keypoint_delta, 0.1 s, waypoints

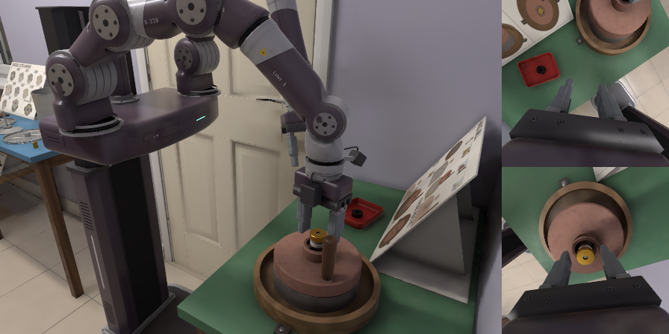R 124 384 553, 0 100 0, 71 0 -71, 56. L 132 340 800, 9 92 -37, -98 1 -22, 46. Base. Camera 515, -1 41 91, 100 1 0

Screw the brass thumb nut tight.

R478454508500500499501500500 L500499500500500499500501499 B500500500
